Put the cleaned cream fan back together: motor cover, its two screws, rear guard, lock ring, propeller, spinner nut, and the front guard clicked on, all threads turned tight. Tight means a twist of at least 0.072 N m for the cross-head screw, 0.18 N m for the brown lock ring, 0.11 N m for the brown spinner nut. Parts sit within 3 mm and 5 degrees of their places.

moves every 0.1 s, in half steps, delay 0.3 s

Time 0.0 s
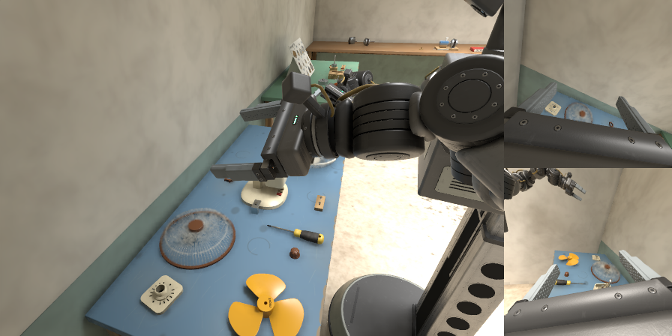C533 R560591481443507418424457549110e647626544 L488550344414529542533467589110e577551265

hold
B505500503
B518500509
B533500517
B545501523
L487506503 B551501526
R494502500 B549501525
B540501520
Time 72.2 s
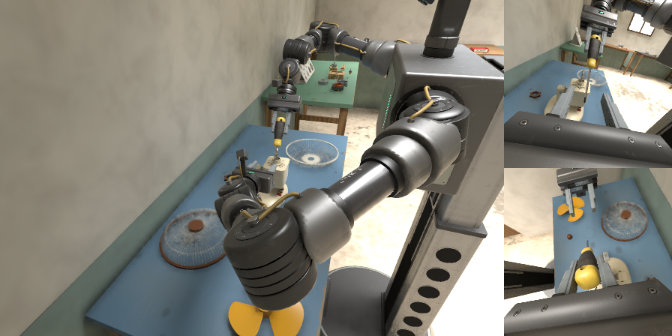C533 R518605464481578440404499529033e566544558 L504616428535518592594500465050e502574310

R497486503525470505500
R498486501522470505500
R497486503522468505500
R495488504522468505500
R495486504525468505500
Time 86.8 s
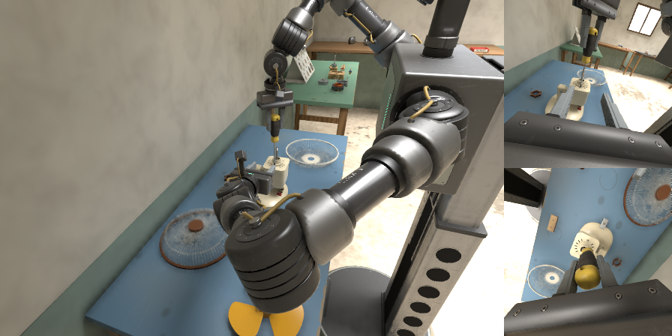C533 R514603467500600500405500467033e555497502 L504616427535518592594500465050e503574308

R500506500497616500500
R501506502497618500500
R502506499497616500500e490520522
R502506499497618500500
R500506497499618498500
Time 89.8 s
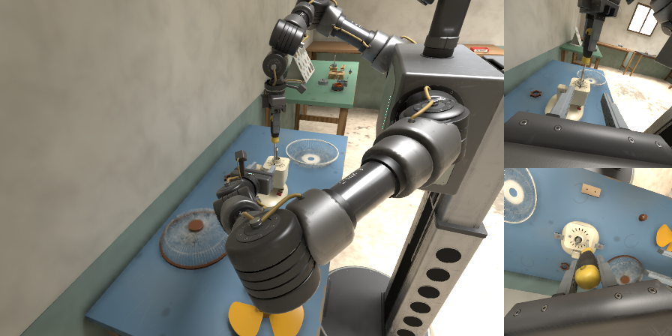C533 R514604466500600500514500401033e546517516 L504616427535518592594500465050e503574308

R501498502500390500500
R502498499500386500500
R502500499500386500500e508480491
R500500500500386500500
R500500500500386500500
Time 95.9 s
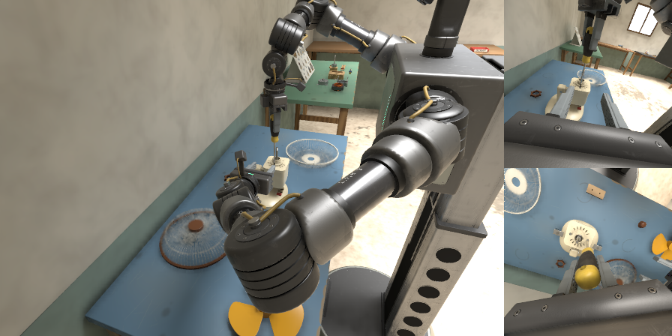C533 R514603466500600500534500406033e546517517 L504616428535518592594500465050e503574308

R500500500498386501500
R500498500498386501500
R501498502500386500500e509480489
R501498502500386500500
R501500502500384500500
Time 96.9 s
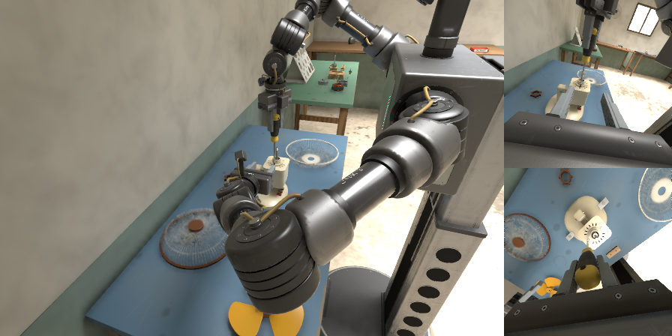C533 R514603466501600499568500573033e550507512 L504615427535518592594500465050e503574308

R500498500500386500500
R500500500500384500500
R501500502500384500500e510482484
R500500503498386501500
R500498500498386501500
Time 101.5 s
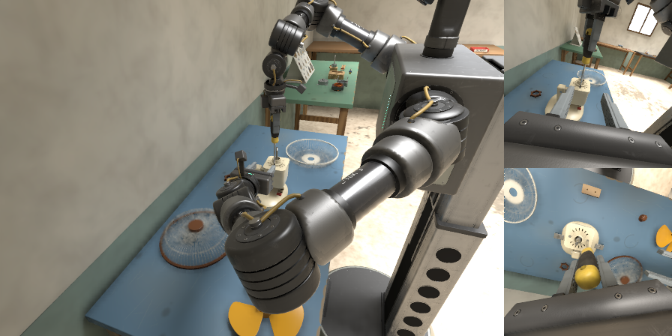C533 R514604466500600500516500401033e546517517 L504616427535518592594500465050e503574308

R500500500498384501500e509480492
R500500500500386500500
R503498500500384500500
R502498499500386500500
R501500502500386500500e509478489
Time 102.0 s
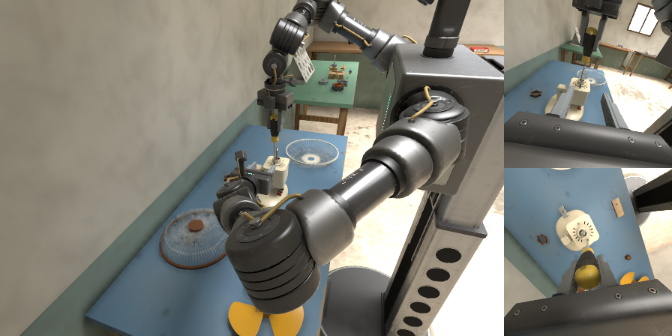C533 R514603466500600499587500451033e548513515 L504616427535518592594500465050e503574308

R501500502498386501500
R500498500498386501500
R500500500500386500500e510480487
R500498500501386502500
R501498502500384503500
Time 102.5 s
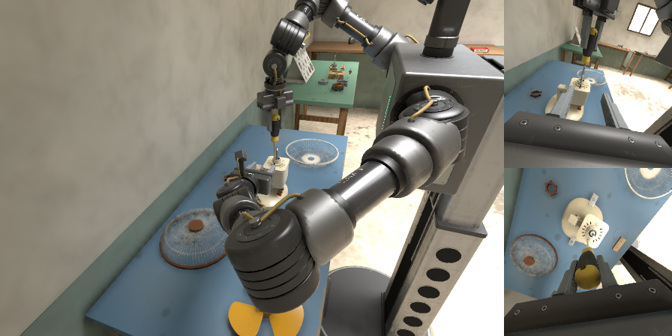C533 R515603466501600500587500549033e550508512 L504616427535518592594500465050e503574308

R501498502498384501500e511482488
R501500502500386500500
R500500500500386500500
R500500500500386500500e508482482
R500498500500388500500
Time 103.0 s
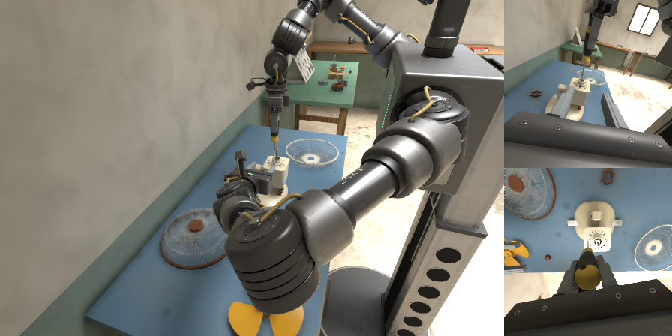C533 R515603466500600500503500600033e552503509 L504616427535518592594500465050e503574308

R498498501500386500500
R500500500500386500500
R500500500498384501500
R501500502498384501500e505494496
R500500500500394500500
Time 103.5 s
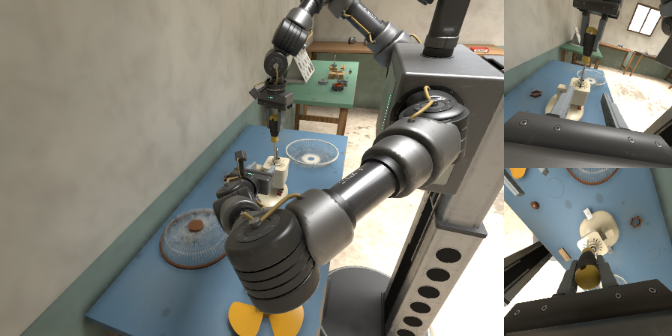C533 R514603467500600500416500555033e554499504 L504616427535518592594500465050e503574308

R500506500500432500500
R500512500500480500500
R500510500500540500500
R500506500499586498500
R501506502499610498500
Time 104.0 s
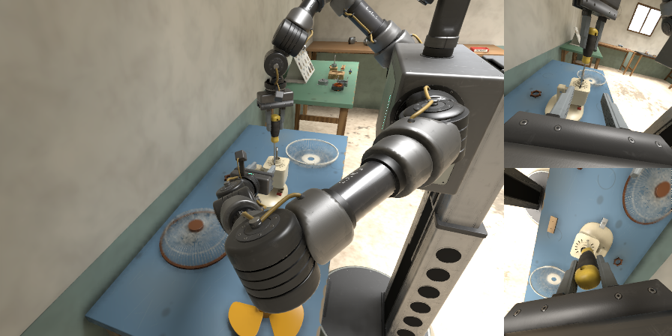C533 R514604467500600500406500467033e555497502 L504616427535518592594500465050e503574308

R501506502497616500500
R503506500499616498500e490520519
R502506499500616500500
R502506499500616500500
R500506500499616498500
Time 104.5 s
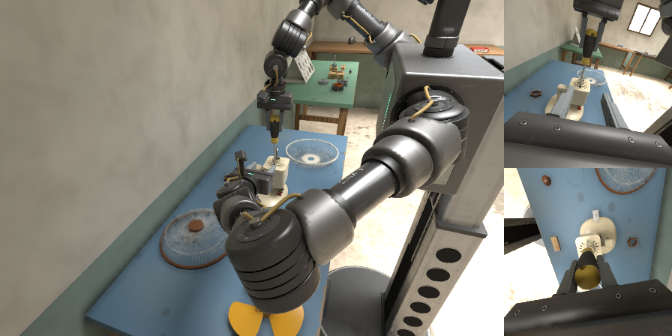C533 R514604467500600500407500536033e553501506 L504616427535518592594500465050e503574308

R500506500497618500500e490522519
R500506500497618500500
R502506499498618501500
R499506498500618500500
R499506498499616498500e490520513
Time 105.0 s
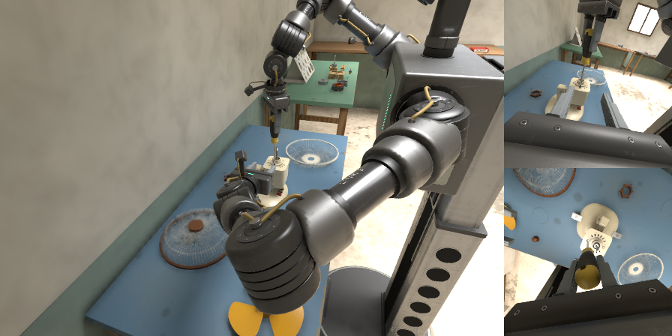C533 R515604467500600500481500598033e551505510 L504616427535518592594500465050e503574308

R497506500497616500500
R500506500498618501500
R500506500498618501500
R499506498500616500500e491520511
R497506500499618498500e495510504
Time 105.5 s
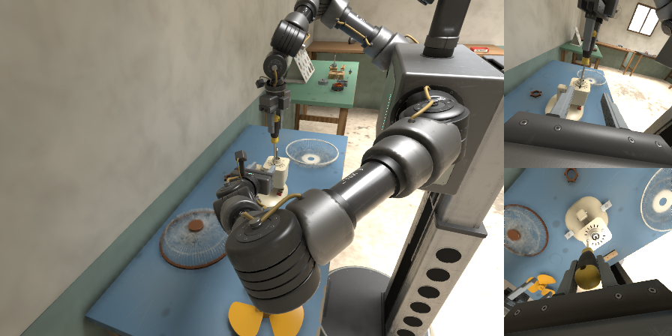C533 R515604466500600500574499567033e549509513 L504615427535518592594500465050e503574308

R498504501500616500500
R500504500498616501500
R498504501498616501500e494520511
R498504501499618498500
R498504501500618500500
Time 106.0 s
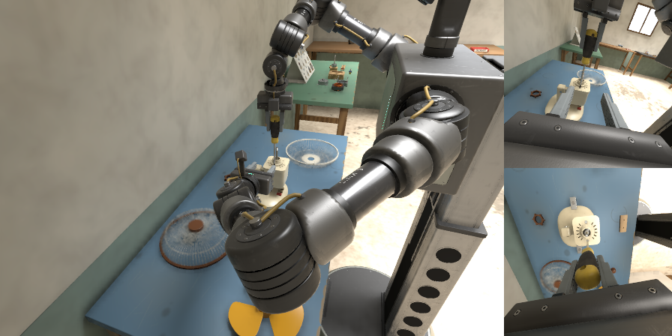C533 R514604466500600500596500471033e547513515 L504616427535518592594500465050e503574308

R500504500500610500500e492520509
R500504503500572500500
hold
hold
R500504500
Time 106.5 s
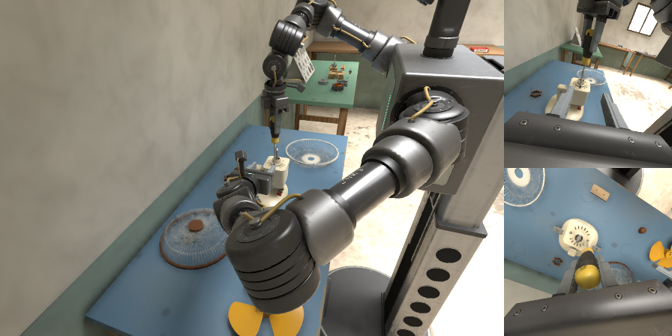C533 R514604466500600500527500404033e545518517 L504615427535518592594500465050e503574308

R500504500500502500500
hold
hold
R500498500e504492499
R500492500500494500500e510476494
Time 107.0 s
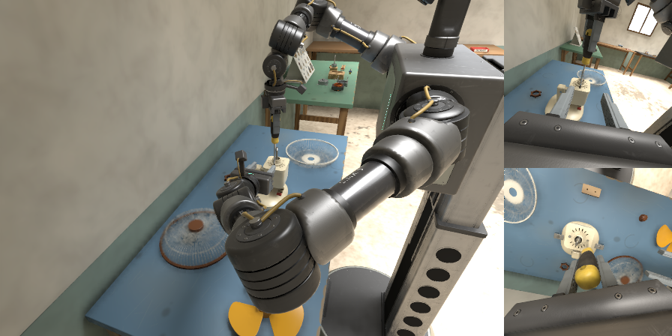C533 R514604466500600500514500401033e545518517 L504616427535518592594500465050e503574308

R500492500500456500500e514468488
R500494500500414500500e512470490
R503498500500390500500
R501498502498384501500
R501500502500386500500
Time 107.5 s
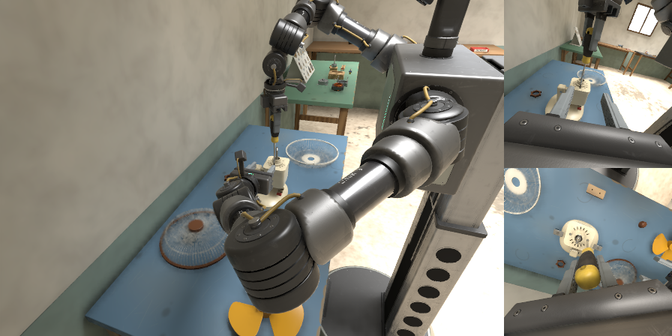C533 R514603466500600500534500406033e547514516 L504616427535518592594500465050e503574308

R500498500500386500500
R500498500500386500500
R502500499500386500500
R501500502500384500500
R501500502498386501500e511478488
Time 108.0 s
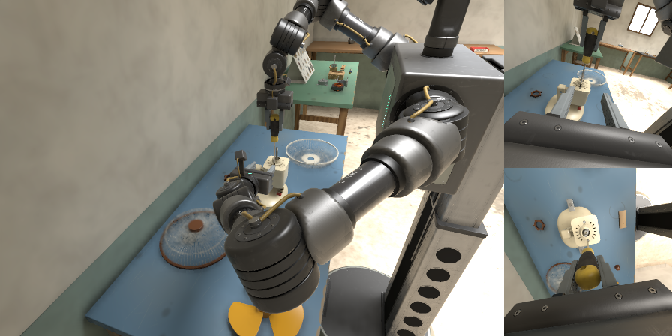C533 R514603466500600500598500480033e548510514 L504616427535518592594500465050e503574308

R501498502498386501500
R500498500498386501500
R500498500500386500500
R500500500501388502500e510482484
R500500500498386501500
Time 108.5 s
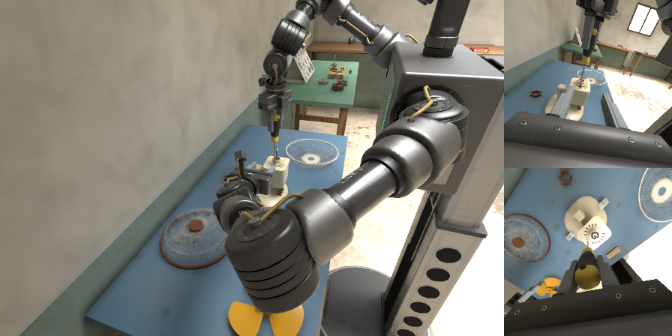C533 R515603467500600500568500574033e551506511 L504616427535518592594500465050e503574308

R501500502500384500500
R501498502500386500500e510480481
R500498500500386500500
R500498500498384501500
R500500500498384501500e508482482
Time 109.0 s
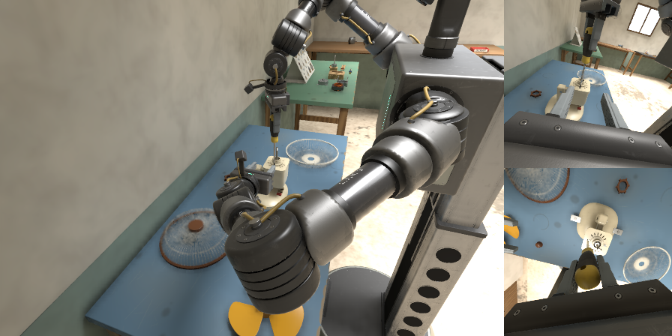C533 R515603467500600500473500596033e553502508 L504616427535518592594500465050e503574308

R501500502500386500500
R500498503500388500500
R500500500500386500500e498504504
R499500498500392500500
R500508500500430500500
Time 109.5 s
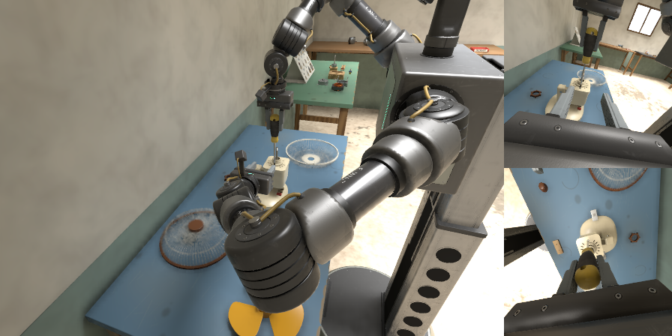C533 R514603467500600500404500526033e555497503 L504616427535518592594500465050e503574308

R501512502500480500500
R502510499500536500500
R500506500500578500500
R501506502499600498500
R501506502497606500500
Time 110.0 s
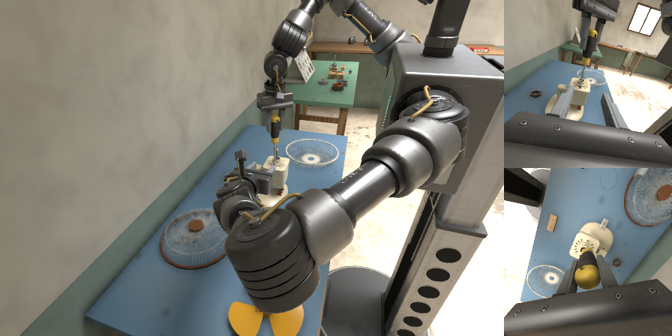C533 R514604467500600500403500476033e554498503 L504615427535518592594500465050e503574308

R501506502499606498500
R500506500499606498500
R502506499500606500500e492518515
R502506499500606500500
R500506500499606498500
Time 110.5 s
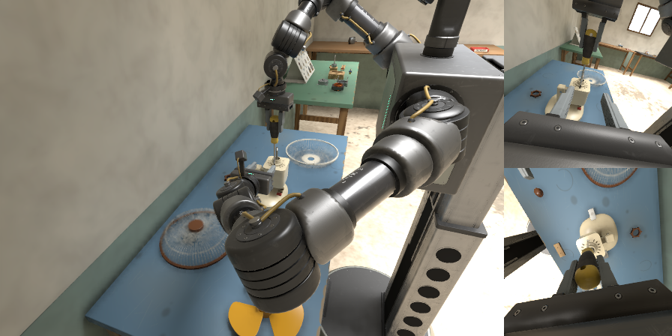C533 R514604467500600500416500554033e552501507 L504616427535518592594500465050e503574308

R500506500497606500500e492520518
R500506500497606500500
R502506499500606500500
R499506498500604500500
R499506498499606498500e490518513
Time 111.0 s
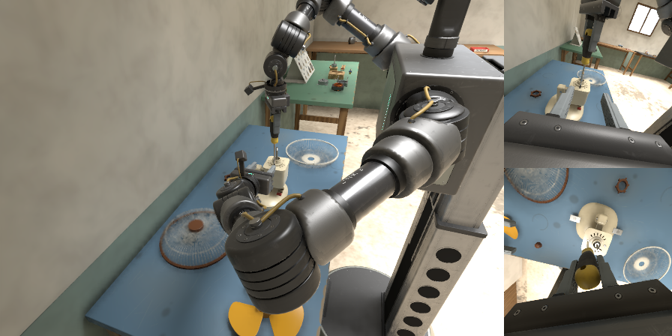C533 R515604467500600500492500600033e550506510 L504616427535518592594500465050e503574308

R500506500497606500500
R500506500498608501500
R500506500498606501500
R499506498499598498500e494518511
R499506498499566498500
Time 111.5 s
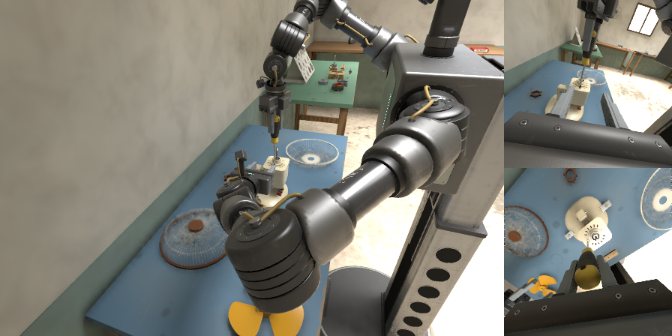C533 R515604466500600500575500566033e548509513 L504615427535518592594500465050e503574308

hold
R500506500
hold
hold
R500506500498546501500
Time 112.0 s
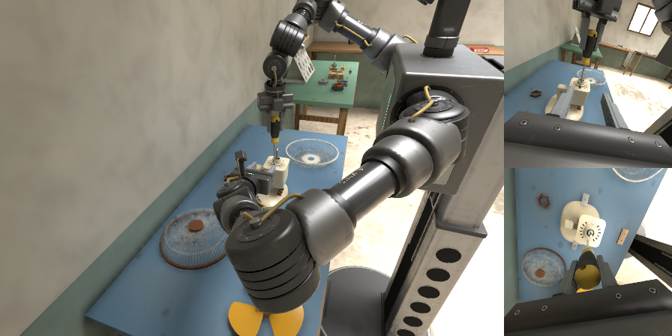C533 R515604466500600501599499516033e547512514 L504616427535518592594500465050e503574308

R500506500498592501500
R498506501498616501500
R498506501499610498500e492520509
R498506501499572498500
hold
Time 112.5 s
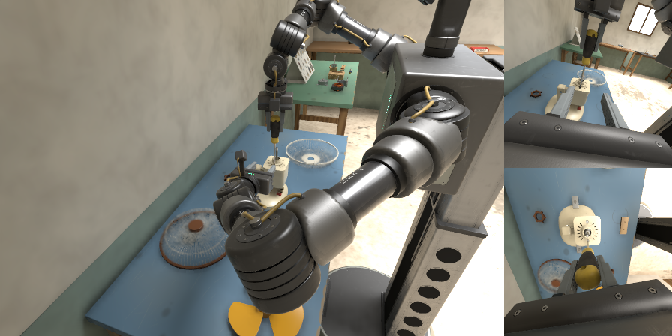C533 R515604466500600500597500476033e547514515 L504616427535518592594500465050e503574308

R500506500500508500500
hold
hold
R498506501500548500500e501498502
R498506501500594500500e503496500
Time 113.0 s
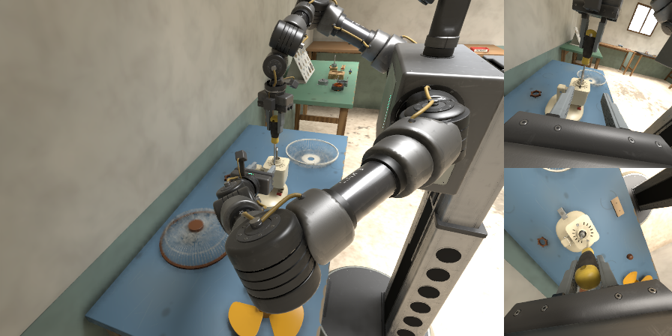C533 R514604466500600500579500439033e546516516 L504615427535518592594500465050e503574308

R498506501500614500500
R498506501500610500500
R498506501500576500500
Re498504504
hold
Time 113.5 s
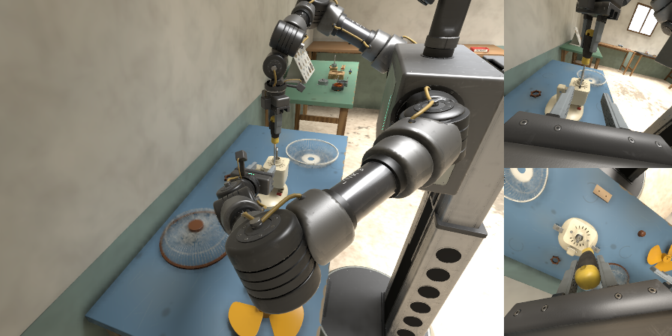C533 R514604466500600500532500405033e546516516 L504616427535518592594500465050e503574308

R501506502498506501500
hold
R498506501
R498500501499504498500
R498490501499498498500
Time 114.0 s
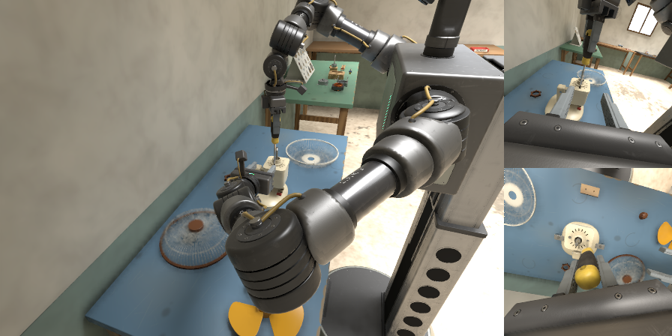C533 R515604466500600500511500401033e546517516 L504615427535518592594500465050e503574308

R501474502500490500500
R507458505500482500500
R518460508500474500500
R531476515500466500500
R538490523500462500500
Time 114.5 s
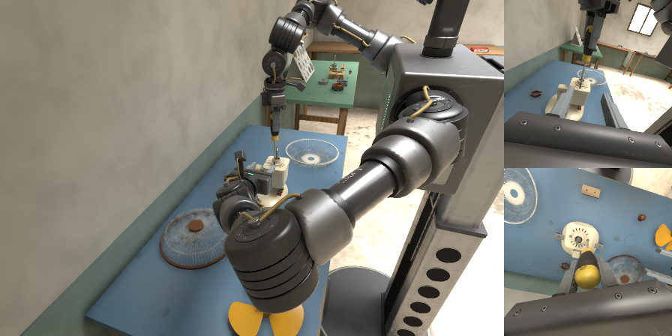C533 R514601467500600500516500401033e546516517 L504616427535518592594500465050e503574308

R538498528500462500500
R523498536500462500500e525488532
R503500540500460500500
R488504542500460500500
R481510540500462500500
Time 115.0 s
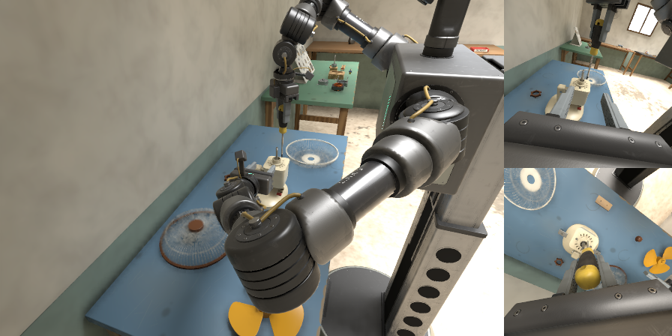C533 R522597472500600500545500411033e552511523 L504616427535518592594500465050e503574308

R485516531500466500500
R493520516500470500500
R500518503501454502500
R502510499501424502500e499494493
R502502499500398500500e505486490
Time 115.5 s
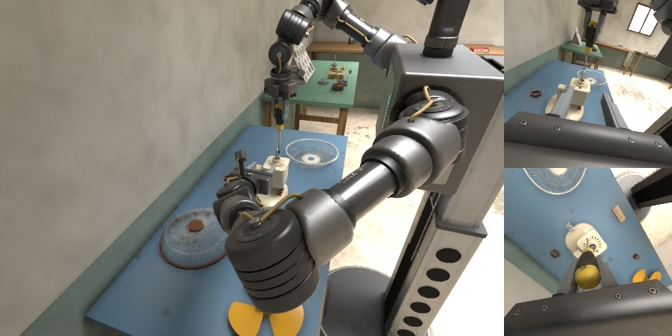C533 R520599481500600499572499431033e555511529 L504616427535518592594500465050e503574308

R500498500500390500500
R500498500500388500500
R501500502500388500500e505484493
R501500502500386500500
R502498499498386501500
